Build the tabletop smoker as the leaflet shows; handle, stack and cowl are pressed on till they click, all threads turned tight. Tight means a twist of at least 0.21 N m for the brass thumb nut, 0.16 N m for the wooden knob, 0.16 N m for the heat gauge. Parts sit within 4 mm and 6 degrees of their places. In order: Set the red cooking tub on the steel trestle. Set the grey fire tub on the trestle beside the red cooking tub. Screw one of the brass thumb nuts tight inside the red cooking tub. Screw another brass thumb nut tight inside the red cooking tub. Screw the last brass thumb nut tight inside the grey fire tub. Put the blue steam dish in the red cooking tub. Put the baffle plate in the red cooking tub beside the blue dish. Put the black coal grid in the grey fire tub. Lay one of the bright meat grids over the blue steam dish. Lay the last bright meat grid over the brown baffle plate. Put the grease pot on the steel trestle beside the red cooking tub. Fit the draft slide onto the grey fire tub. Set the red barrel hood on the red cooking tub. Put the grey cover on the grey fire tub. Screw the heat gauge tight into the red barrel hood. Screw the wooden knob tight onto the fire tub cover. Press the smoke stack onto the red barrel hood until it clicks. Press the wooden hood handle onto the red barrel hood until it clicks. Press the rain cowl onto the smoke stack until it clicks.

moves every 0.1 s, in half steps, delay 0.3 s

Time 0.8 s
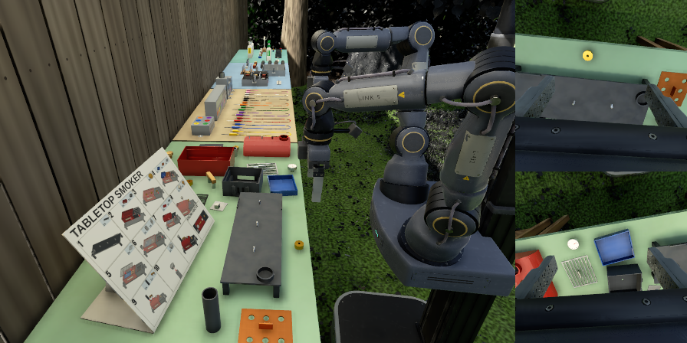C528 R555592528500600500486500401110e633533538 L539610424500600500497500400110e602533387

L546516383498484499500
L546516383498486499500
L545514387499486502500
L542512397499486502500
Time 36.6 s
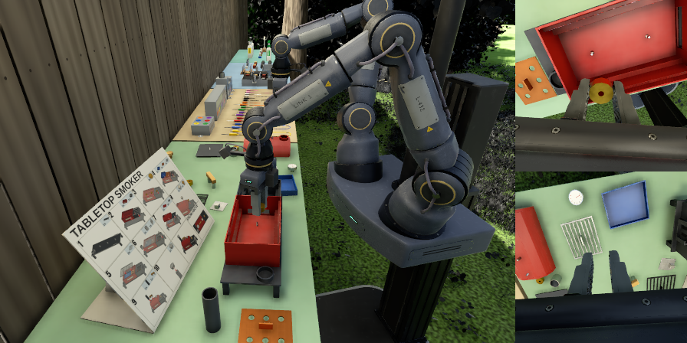C528 R522597542500600500488500401019e596513536 L502626420501600500535499594027e566518416

L499520497
L503504499
hold
hold
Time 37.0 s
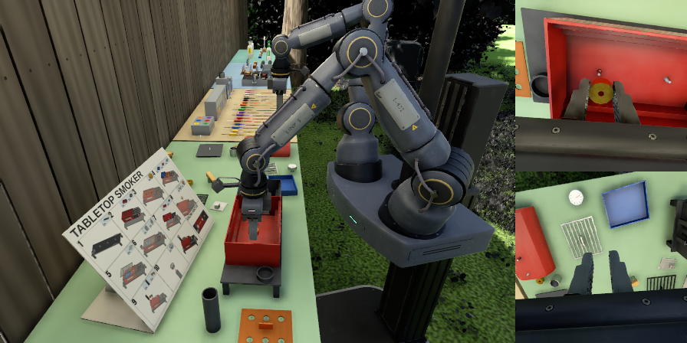C528 R522597542500600500488500401019e596513536 L499641419500600500504500600027e555529431

L504508498
L506518494e492512514
L505530496e484522523
L503538499499500502500e480526526
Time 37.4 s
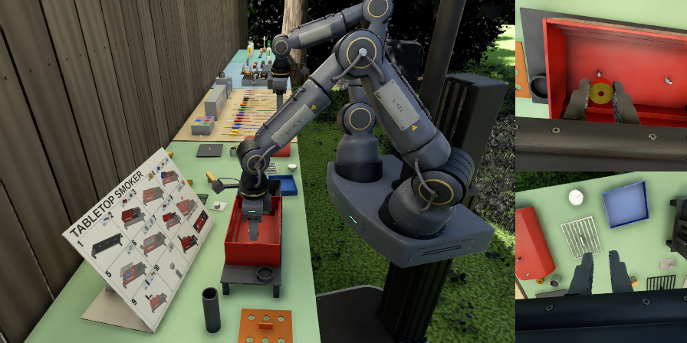C528 R522597542500600500488500401019e596513536 L499641419500600500504500600027e555529431

L501534498e482524519
L501522498e487518513
L502514497
L503512499500500500500
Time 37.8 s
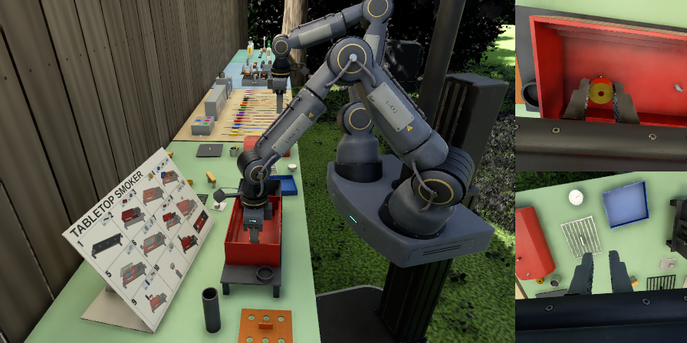C528 R522597542500600500488500401019e596512536 L499648418500600500504500600027e552533435

L503512499
L503508499
L504504500
hold
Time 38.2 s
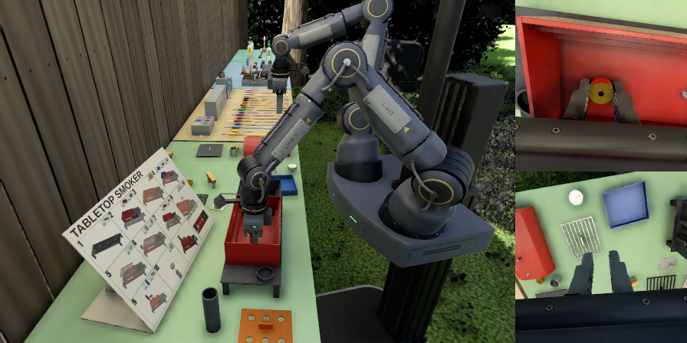C528 R522597542500600500488500401019e596512536 L499652418499600500504500600027e550536437

hold
L503502499500550500500
L503502499500600500500
L503502499500616500500
L503502499500620500500
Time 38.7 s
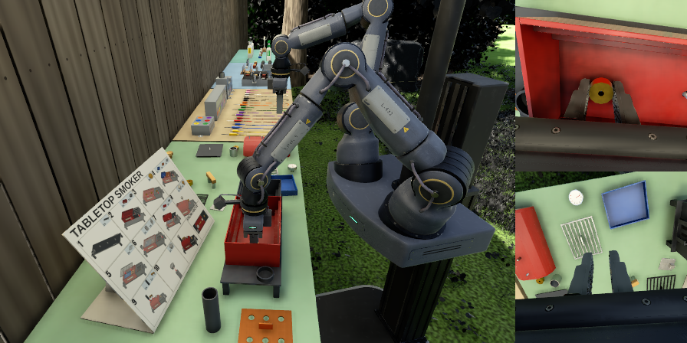C528 R522597542500600500488500401019e596512536 L499652418499600500509500600027e549536437

L503502499500620500500
L503502499500620500500
L503502499500622500500
L503502499498620499500
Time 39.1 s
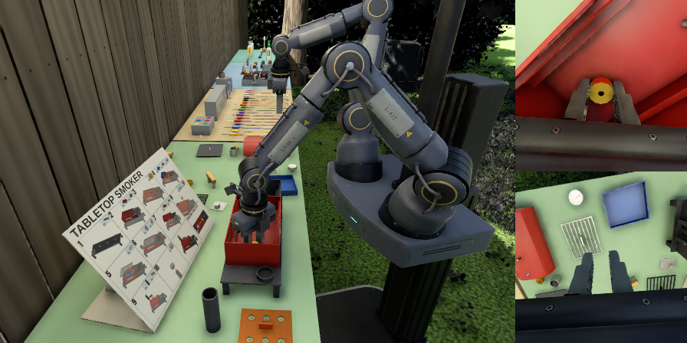C528 R522597542500600500488500401019e596512536 L499652418499600500587500548027e548533424

L503502499498622499500
L503502499500622500500
L503502499501622498500
L503502499500620500500
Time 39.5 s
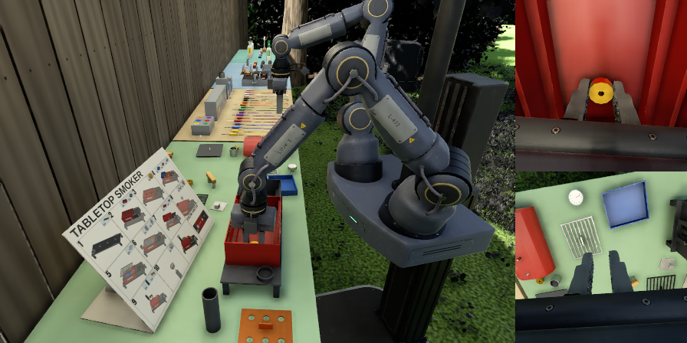C528 R522597542500600500488500401019e596512536 L499652418500600500596500473027e548532416

L503502499500622500500
L503502499498622499500
L503502499498622499500
L503502499498622499500
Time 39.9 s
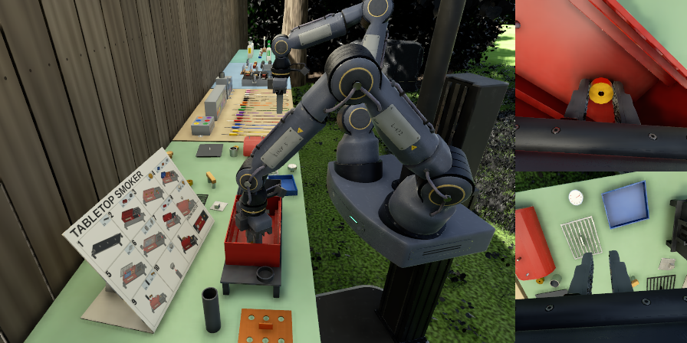C528 R522597542500600500488500401019e596512536 L499652418500600500528500404027e547533403

L503502499498622499500
L503502499498622499500
L503502499500620500500
L503502499500622500500
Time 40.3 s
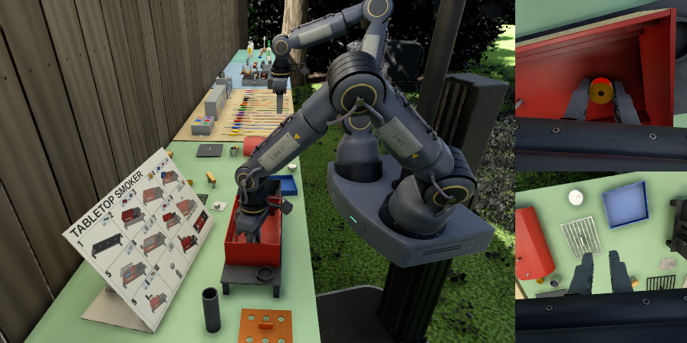C528 R522597542500600500488500401019e596512536 L499652418500600500451500413027e546535396

L503502499500622500500e496526456
L504502500500620500500
L504502500500620500500
L504502500500622500500
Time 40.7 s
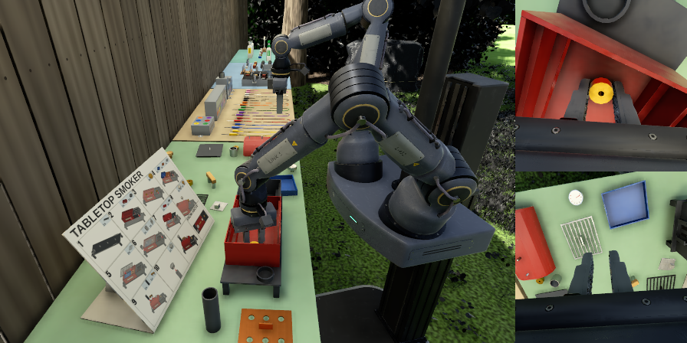C528 R522597542500600500488500401019e596512536 L499652418500600500400500495027e546540385

L504502500500622500500
L504502500500622500500
L503504499500618500500
L503504499500622500500
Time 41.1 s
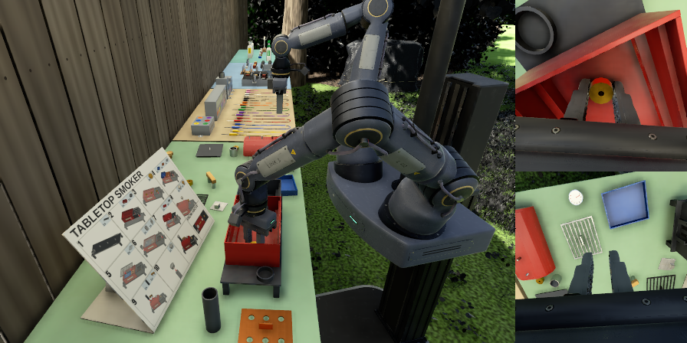C528 R522597542500600500488500401019e596512536 L499652418500600500434500575027e545545378

L503504499500622500500
L503504499500614500500
L503502499500572500500
hold
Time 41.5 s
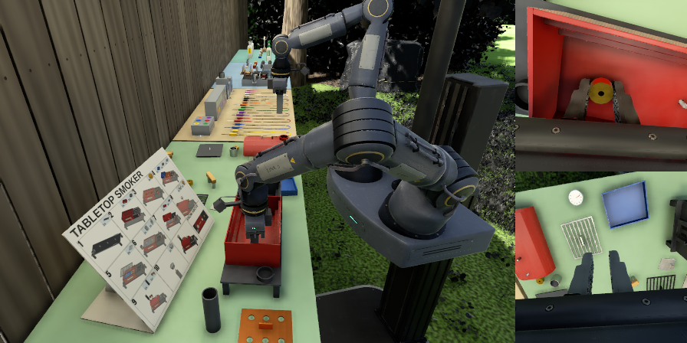C528 R522597542500600500488500401019e596512536 L499652418500600500516500599027e545550372

hold
hold
L503504499500500500512
hold
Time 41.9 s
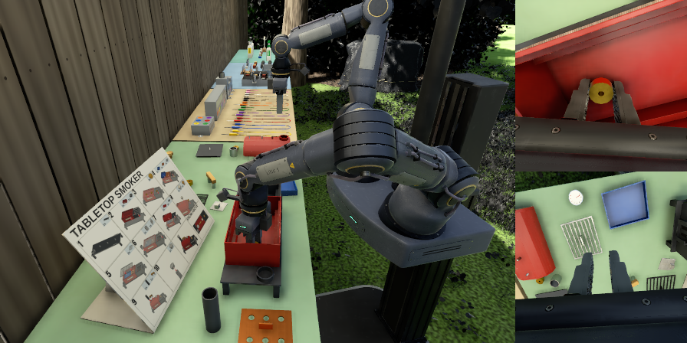C528 R522597542500600500488500401019e596512536 L499653418500600500546500589027e545552370

hold
hold
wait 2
L503496499500474500500
L500494500500426500500e500488512
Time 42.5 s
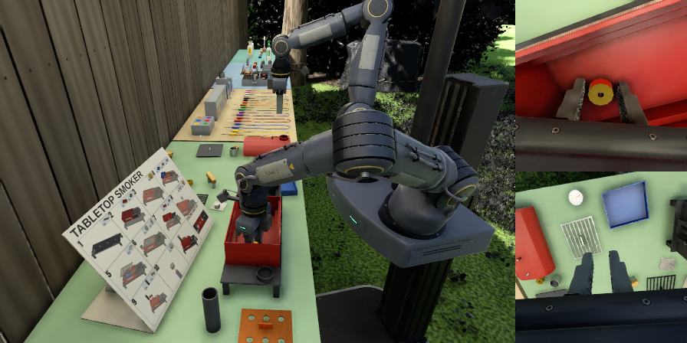C528 R522597542500600500488500401019e596512536 L499653418500600500546500589039e545553370

L500496500500394500500
L500498500500384500500
L503498499500382500500
L502498501500378500500
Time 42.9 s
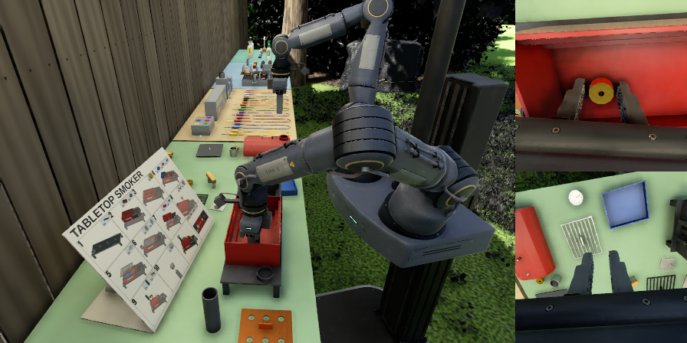C528 R522597542500600500488500401019e596512536 L499653418500600500511500599039e545551371

L502498501500382500500
L501498498500382500500
L503498499500380500500
L503498499500378500500
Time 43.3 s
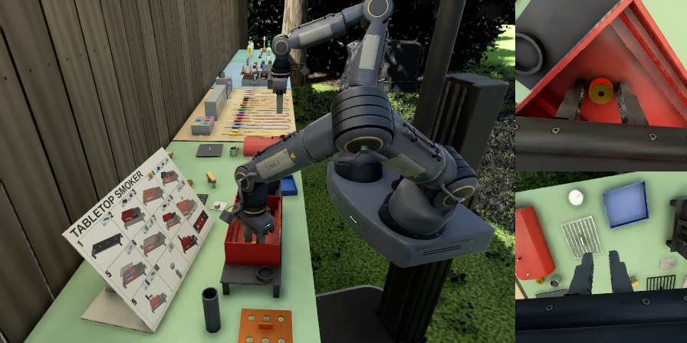C528 R522597542500600500488500401019e596512536 L499653418500600500430500571039e545546377

L503498499500380500500
L503500499500380500500
L502500501500382500500e500486532
L502498501500380500500
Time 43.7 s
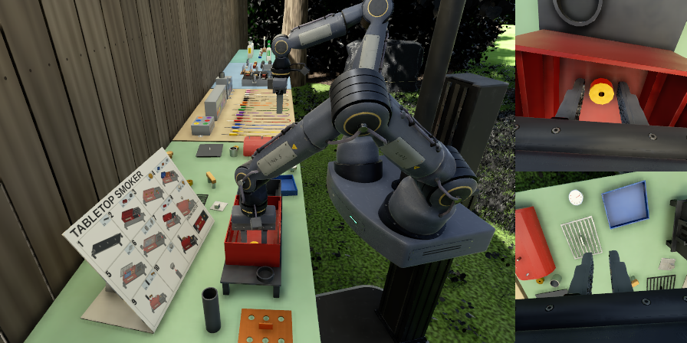C528 R522597542500600500488500401019e596512536 L499653418500600500403500477039e546539387

L501498498500380500500
L503498499500382500500
L503498499500382500500
L503500499500382500500
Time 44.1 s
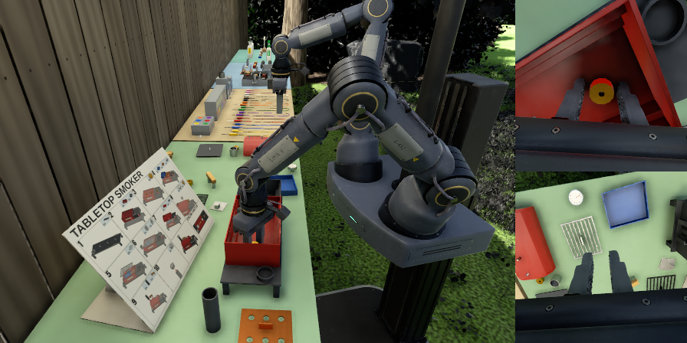C528 R522597542500600500488500401019e596512536 L499653418500600500447500415039e546537392

L500500500500380500500
L503498499500380500500
L503498499500382500500
L503500499499380502500
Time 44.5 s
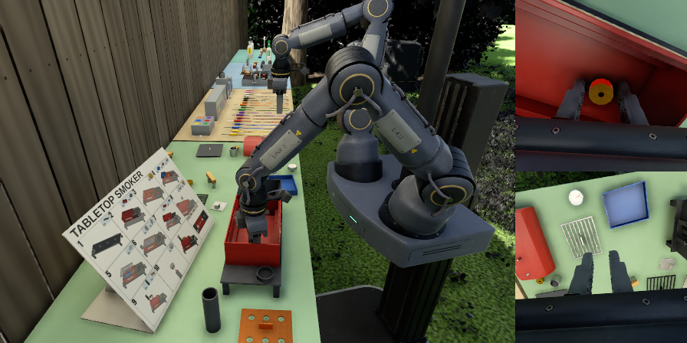C528 R522597542500600500488500401019e596512536 L499653418500600500533500406039e547534402

L501500498499380502500
L503498499502384501500
L503498499502380501500
L503500499500382500500
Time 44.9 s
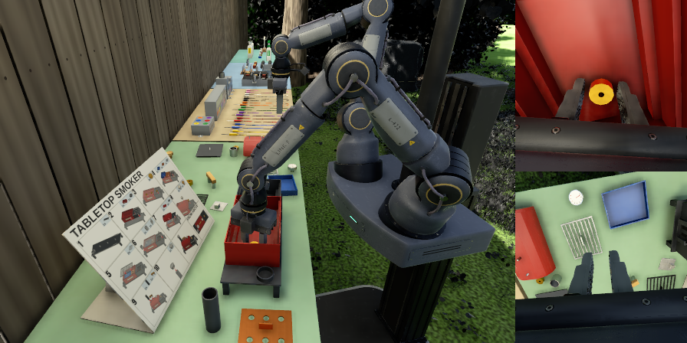C528 R522597542500600500488500401019e596512536 L499653418500600499597500477039e547532415

L503500499500380500500
L501498498500382500500
L503498499500380500500
L503498499500380500500
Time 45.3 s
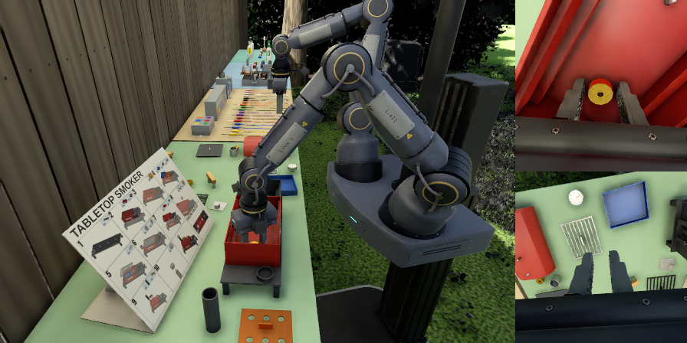C528 R522597542500600500488500401019e596512536 L499653418500600500578500562039e548533426

L503500499500408500500
L501500498499454502500
hold
hold
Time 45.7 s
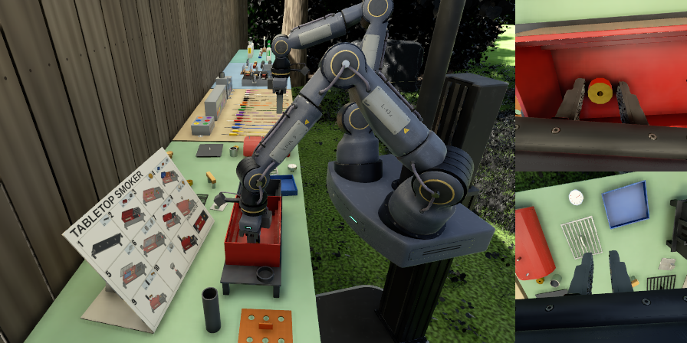C528 R522597542500600500488500401019e596512536 L499652418500600500513500599039e549536435

hold
L503498499500502500482
hold
hold
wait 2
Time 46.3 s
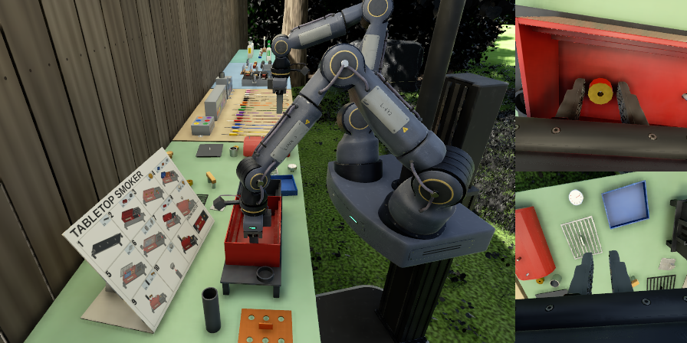C528 R522597542500600500488500401019e596512536 L499653418500600499503501600039e549537438

hold
L502500501500526500500e498494480
L502500501500574500494
L502500501501608498500
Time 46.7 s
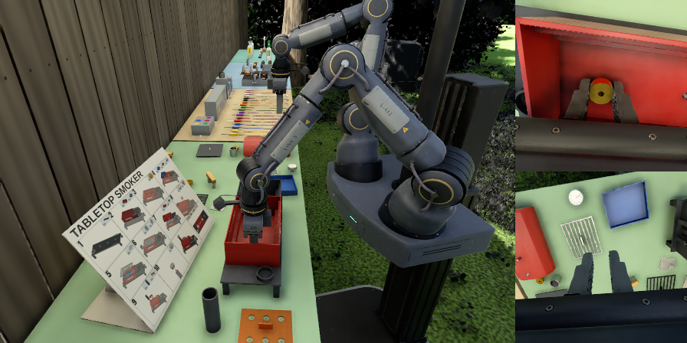C528 R522597542500600500488500401019e596512536 L499653418500600499503501600026e549537438

L502500501501620498500
L502500501500620500500
L502500501501620498500
L502500501501620498500
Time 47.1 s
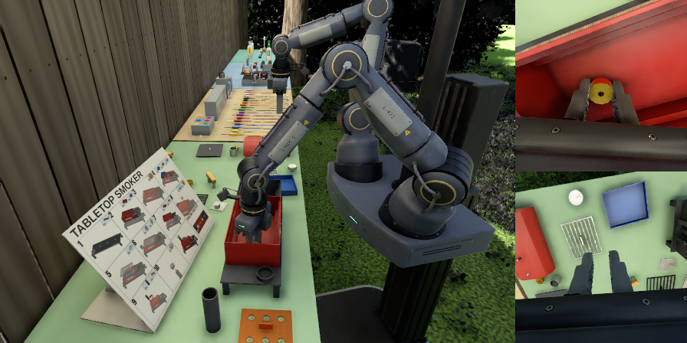C528 R522597542500600500488500401019e596512536 L499653418500600499566501575026e548534428

L502500501501622498500
L502500501501620498500
L502500501501620498500
L502500501501620498500
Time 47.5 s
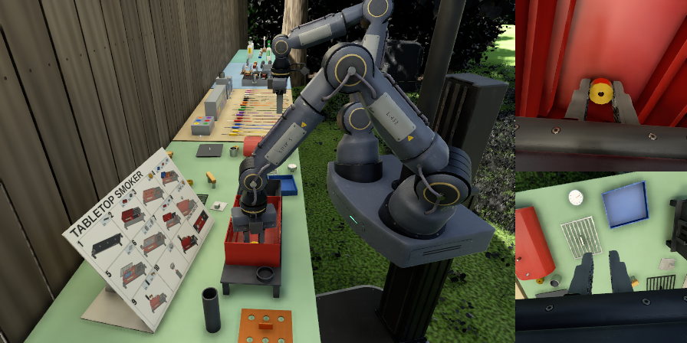C528 R522597542500600500488500401019e596512536 L499653418500600499600500507026e548533420

L502500501501620498500
L503500499500620500500
L503500499500622500500
L503500499500622500500
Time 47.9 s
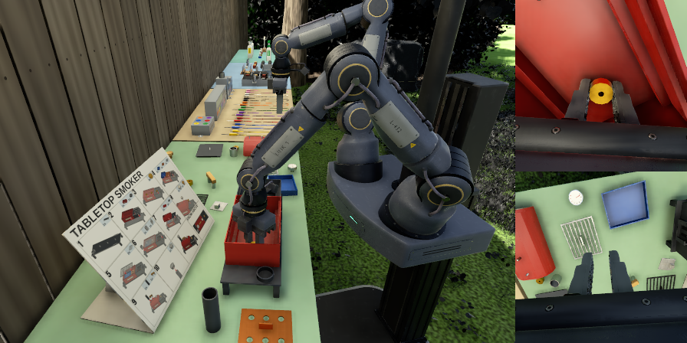C528 R522597542500600500488500401019e596512536 L499653418500600500568500426026e547533409

L503500499500618500500
L503500499498620499500
L503500499498622499500
L503500499500620500500
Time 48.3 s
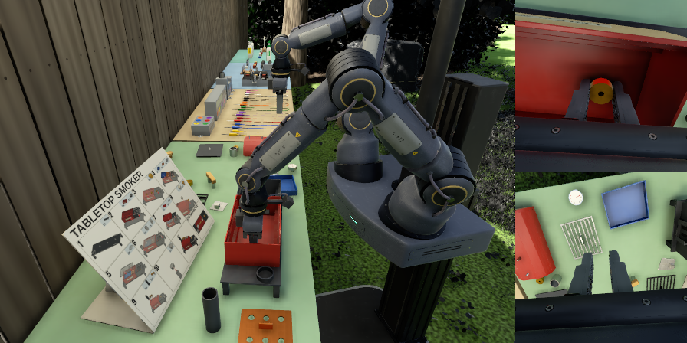C528 R522597542500600500488500401019e596512536 L499653418500600500484500401026e547534399

L503500499500620500500
L503500499500620500500
L503500499500618500500
L503500499500618500500
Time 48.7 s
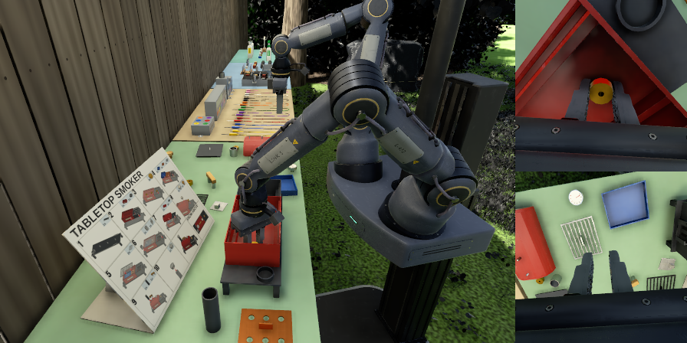C528 R522597542500600500488500401019e596512536 L499653418500600500412500452026e546538390

L503500499500620500500
L503500499500622500500
L503500499500620500500
L503500499500618500500
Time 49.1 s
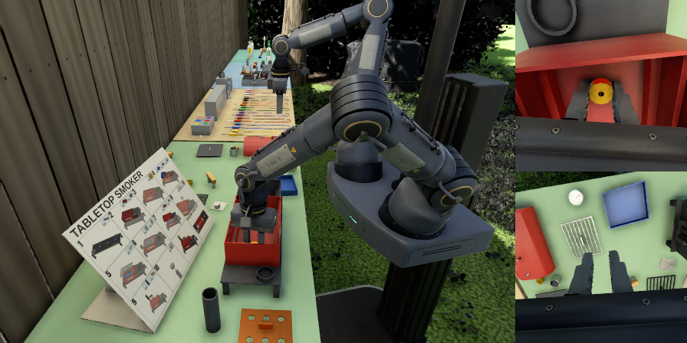C528 R522597542500600500488500401019e596512536 L499653418500600500408500538026e545542382

L503500499500616500500
L503500499500618500500e497530470
L503500499500620500500
L503500499500592500500
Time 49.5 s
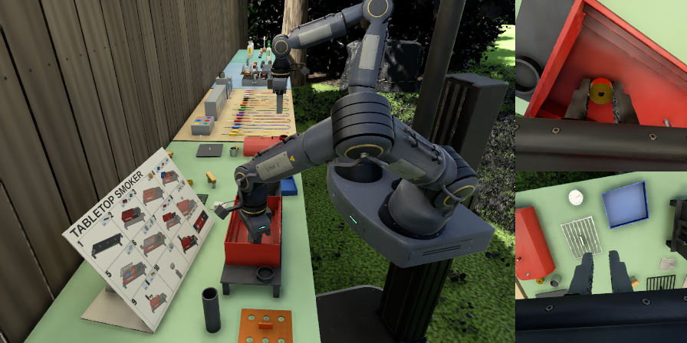C528 R522597542500600500488500401019e596512536 L499653418500600500472500596026e545547375

L503500499500544500500
hold
hold
L503500499500500500513
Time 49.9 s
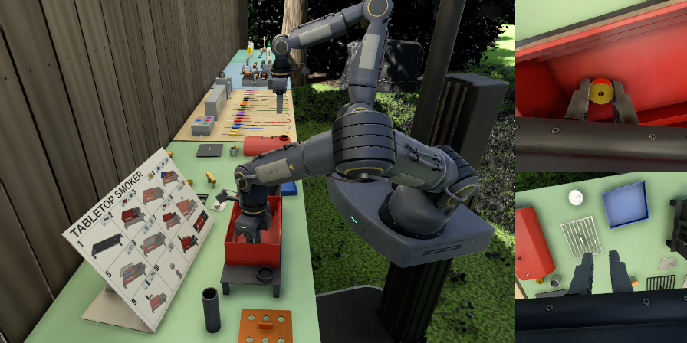C528 R522597542500600500488500401019e596512536 L499653418500600500545500589026e545553370

hold
hold
hold
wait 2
L500498500499492502500
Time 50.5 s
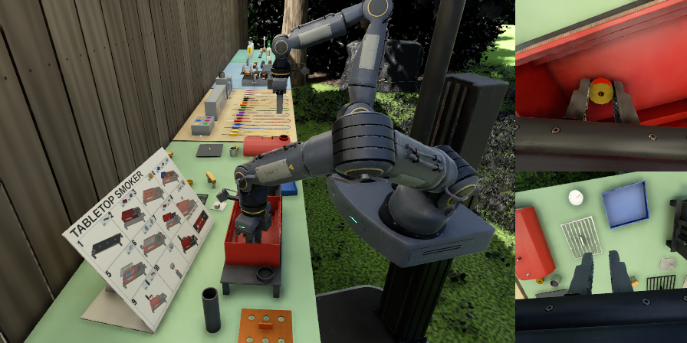C528 R522597542500600500488500401019e596512536 L499653418500600500546500589034e545553370

L500498500499450502500
L502498501500406500500
L503498499500384500500
L503498499500380500500
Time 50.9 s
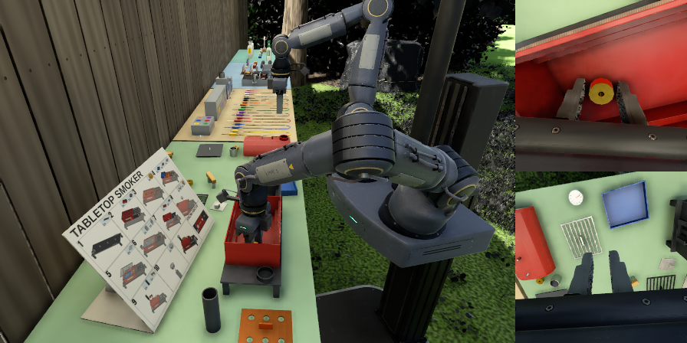C528 R522597542500600500488500401019e596512536 L499653418500600500532500595039e545552371

L502498501500382500500e501482522
L502498501500380500500
L501500498500378500500
L501498498499380502500
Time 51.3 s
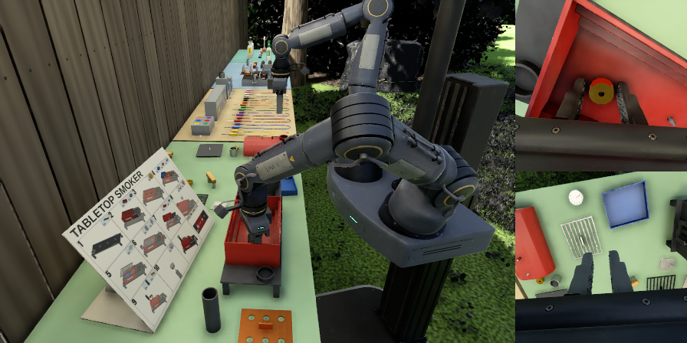C528 R522597542500600500488500401019e596512536 L499653418500600500458500591039e545548375

L502498501499382502500
L504498500500382500500
L503500499500380500500
L501498498500380500500
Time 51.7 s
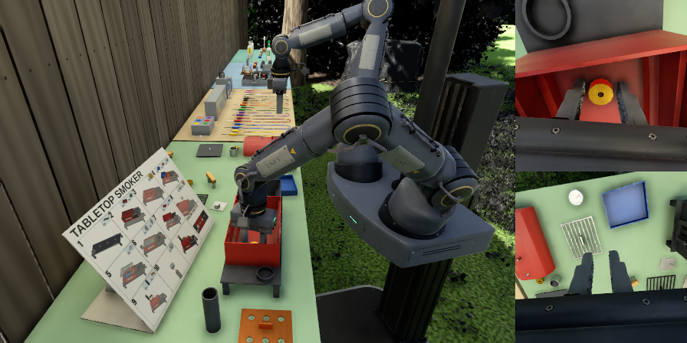C528 R522597542500600500488500401019e596512536 L499653418500600500403500523039e545543381

L500498500502380501500
L503498499500380500500
L503500499500382500500
L503500499500378500500
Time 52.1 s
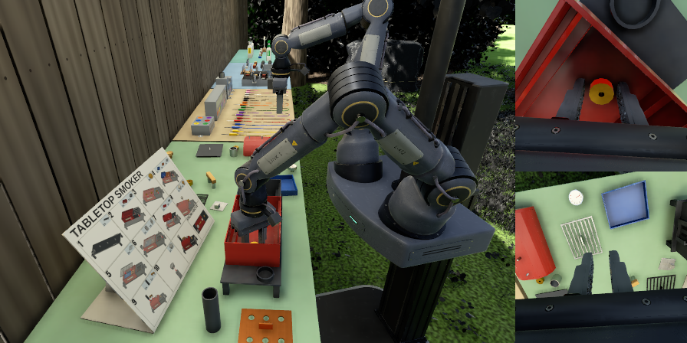C528 R522597542500600500488500401019e596512536 L499653418500600500422500438039e546539389

L503498499500382500500
L503498499500384500500
L502498501499382502500
L503500499500382500500
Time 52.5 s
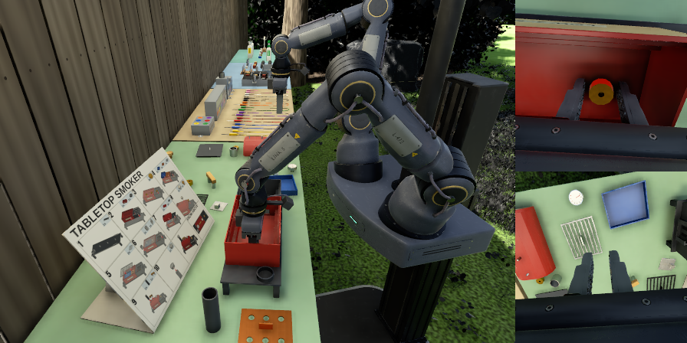C528 R522597542500600500488500401019e596512536 L499653418500600500501500400039e546535398

L501498498500382500500
L501498498500380500500
L503500499500380500500
L503500499499384502500
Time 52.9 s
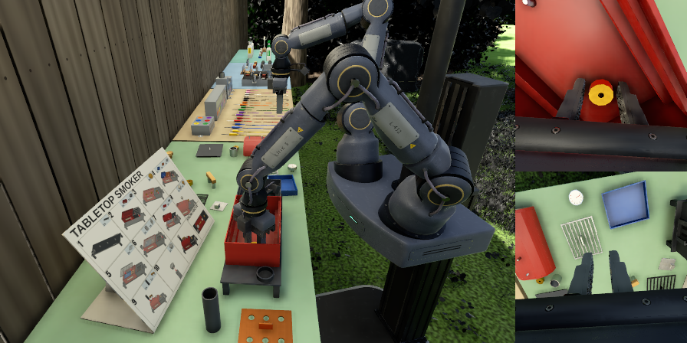C528 R522597542500600500488500401019e596512536 L499653418500600500578500437039e547533409

L503498499499382502500e502502543
L503498499502380501500
L501500498502380501500
L503500499500380500500
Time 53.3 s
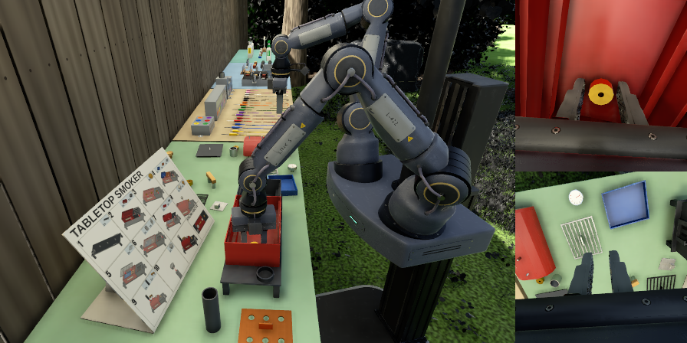C528 R522597542500600500488500401019e596512536 L499653418500600499595500533039e548533422

L502498501500380500500
L503498499500390500500
L501498498500430500500
hold
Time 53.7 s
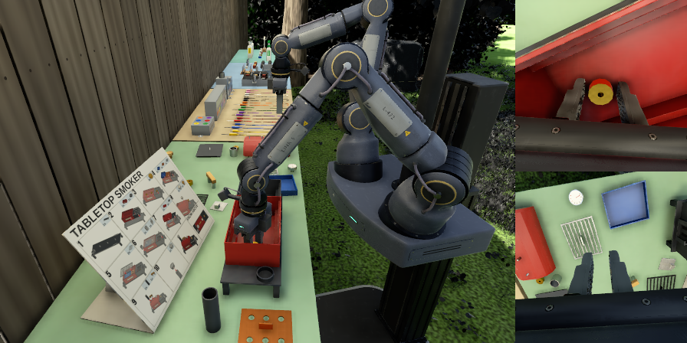C528 R522597542500600500488500401019e596512536 L499653418500600500544500590039e548534429

hold
hold
L503500499500500500482
hold
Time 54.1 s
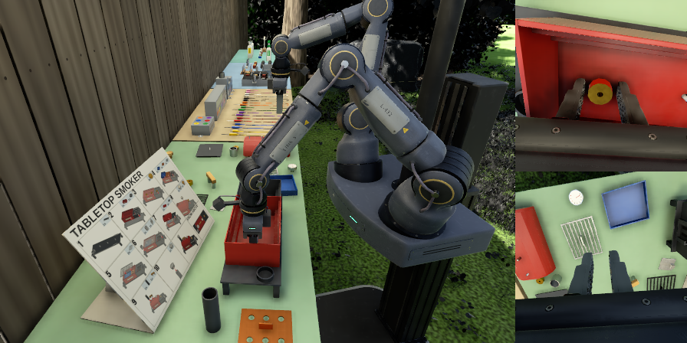C528 R522597542500600500488500401019e596512536 L499653418500600500503500600039e549536436

hold
hold
hold
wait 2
L503498499500500500492
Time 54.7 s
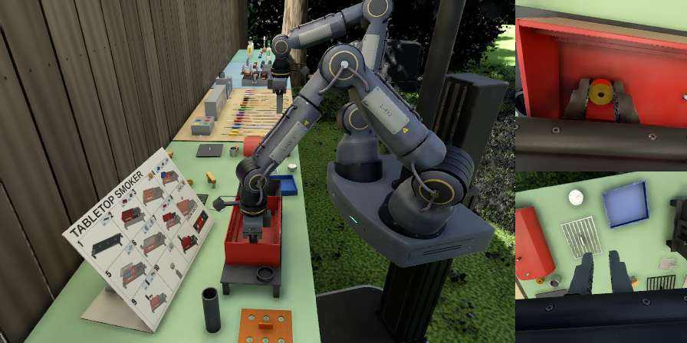C528 R522597542500600500488500401019e596512536 L499653418500600500502500600027e549537436

L503498499500528500500
L503498499500574500500
L503498499500608500500
L503498499500620500500
L503498499500618500500
L503500499500618500500
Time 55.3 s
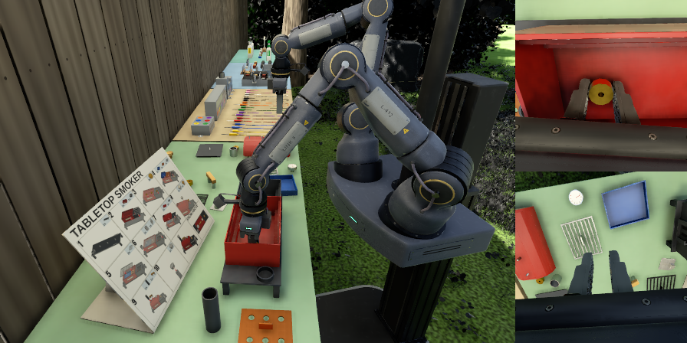C528 R522597542500600500488500401019e596512536 L499653418500600500527500596027e548535433

L503500499500618500500
L503500499500620500500
L503500499501618498500
L503500499501618498500
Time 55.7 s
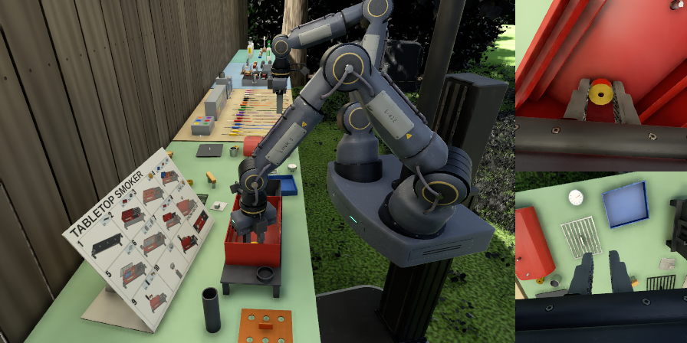C528 R522597542500600500488500401019e596512536 L499653418500600499592500538027e548533423

L503500499501616498500
L503500499500618500500
L503500499500620500500
L503500499500618500500e497512447
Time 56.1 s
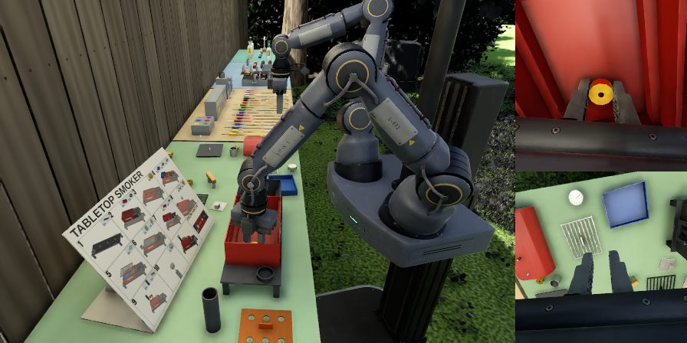C528 R522597542500600500488500401019e596512536 L499653418500600500582500443027e547533409

L503500499500622500500
L503500499498618499500
L502500501498618499500
L502500501498622499500
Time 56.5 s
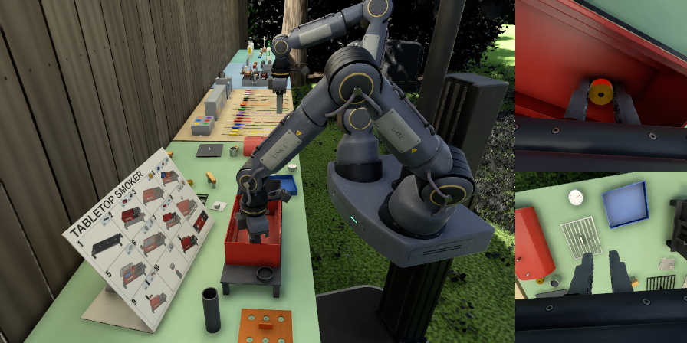C528 R522597542500600500488500401019e596512536 L499653418499600500517500401027e546534401

L502500501500620500500
L502500501500620500500
L502500501500618500500
L502500501500620500500
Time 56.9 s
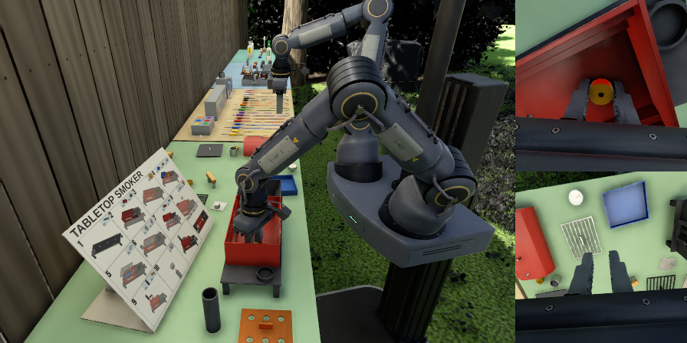C528 R522597542500600500488500401019e596512536 L499653418500600500434500425027e546537392

L502500501500620500500
L502500501500618500500
L503500499500620500500
L503500499498622499500
